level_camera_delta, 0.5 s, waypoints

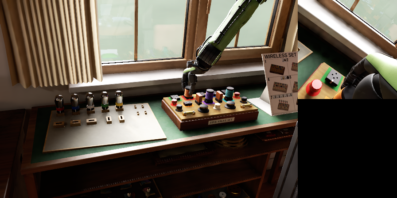R 190 440 1040, -1 100 1, -32 -2 95, 27, tips 15 25 124, 24 66 125, 6 68 125, -10 43 56. Base. Camera 569, 1 43 91, 100 -3 0

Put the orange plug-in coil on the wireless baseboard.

R502511501498502501485t501514497i499494499m500494498r500500500 B500500500
